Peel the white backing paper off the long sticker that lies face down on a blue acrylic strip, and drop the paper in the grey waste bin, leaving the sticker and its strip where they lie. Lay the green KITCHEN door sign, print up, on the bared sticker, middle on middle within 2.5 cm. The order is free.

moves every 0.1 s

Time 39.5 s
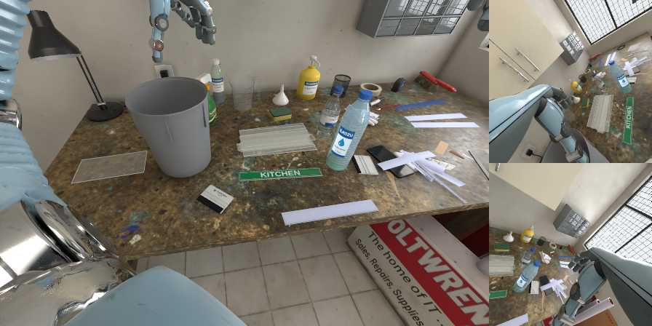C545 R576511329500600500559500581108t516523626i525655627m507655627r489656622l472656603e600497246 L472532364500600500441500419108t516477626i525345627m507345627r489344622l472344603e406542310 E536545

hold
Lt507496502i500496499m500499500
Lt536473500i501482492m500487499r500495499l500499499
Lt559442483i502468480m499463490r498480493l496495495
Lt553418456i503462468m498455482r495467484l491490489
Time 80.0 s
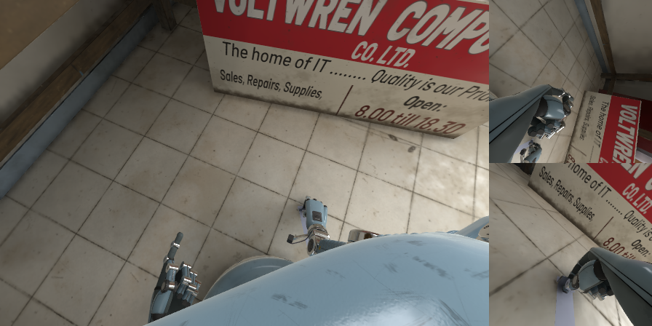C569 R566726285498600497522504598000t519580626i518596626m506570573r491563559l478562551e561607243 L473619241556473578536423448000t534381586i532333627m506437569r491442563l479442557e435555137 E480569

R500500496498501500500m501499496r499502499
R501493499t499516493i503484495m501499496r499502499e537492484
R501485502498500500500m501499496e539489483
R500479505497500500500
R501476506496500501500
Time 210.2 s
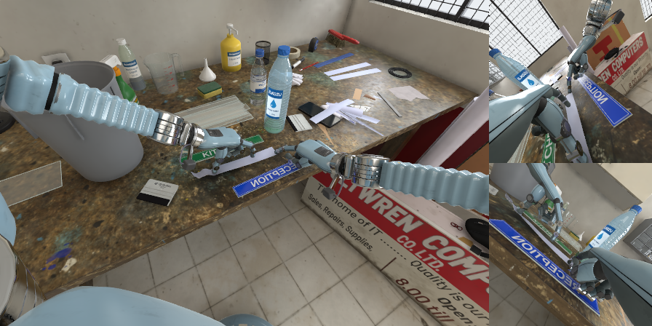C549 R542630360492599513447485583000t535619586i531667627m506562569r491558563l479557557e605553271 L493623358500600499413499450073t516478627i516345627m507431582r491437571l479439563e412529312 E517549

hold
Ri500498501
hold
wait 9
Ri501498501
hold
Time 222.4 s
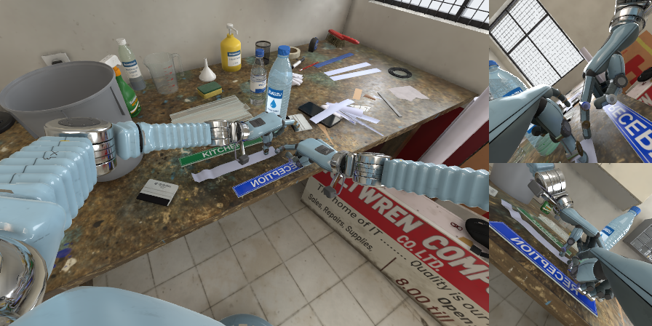C549 R542628360492599513447485583000t535619586i531666628m506562569r491558563l479557557e606552271 L532621381533593519420537453072t516476627i516345627m507431582r491437571l479439563e431565316 E517549

hold
R499498500
R499496499
R499497499 Lt500501499
hold
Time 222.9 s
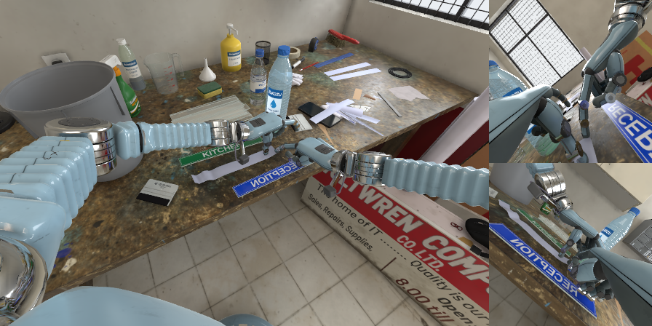C549 R542627359492599513447485583000t535619586i531666628m506562569r491558563l479557557e606551271 L532621381533593518420537453072t516476627i516345627m507431582r491437571l479439563e431565316 E517549

hold
Lt500502500
hold
hold
hold
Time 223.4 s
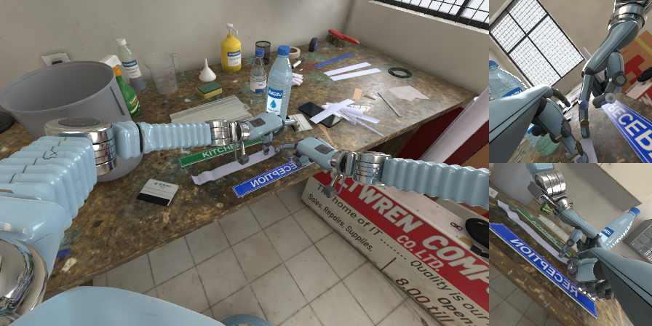C549 R542627360492599513447485583000t535619586i531666628m506562569r491558563l479557557e606551271 L532621381533593518420537453072t516477627i516345627m507431582r491437571l479439563e431565316 E517549

R499497499
R499495499 Lt500501499
R499496499
hold
hold
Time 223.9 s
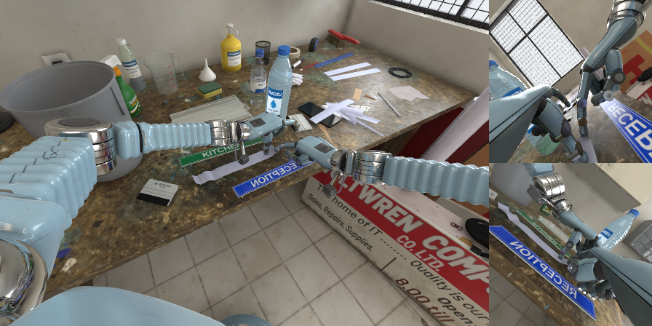C549 R542626359492599513447485583000t535619586i531666628m506562569r491558563l479557557e606550271 L532621381533593518420537452070t516475627i516345627m507431582r491437571l479439563e431565316 E517549

hold
hold
hold
R498497499
R497495498
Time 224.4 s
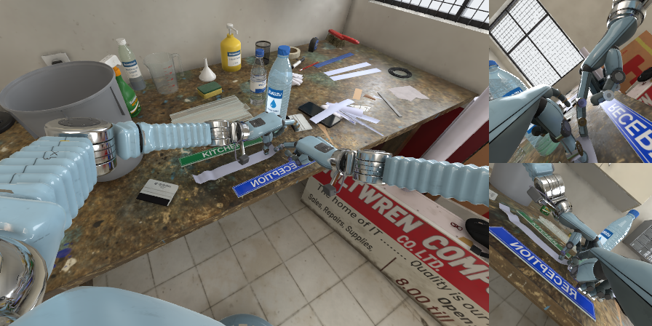C549 R541625359492599513447485583000t535619586i531666628m506562569r491558563l479557557e606550271 L532621381533593518420537453070t517475627i516345627m507431582r491437571l479439563e431565316 E517549

R498496499
hold
hold
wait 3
R498497498
R496495497
